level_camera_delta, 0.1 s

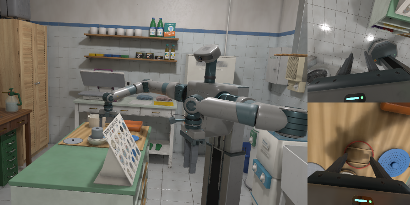R -314 590 1893, 0 100 0, 100 0 -6, 90. L 167 439 989, 0 100 0, -29 0 96, 44. Base. Camera 640, 1 18 98, 100 -5 0

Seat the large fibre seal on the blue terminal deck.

R500520499 L500500500500500500500
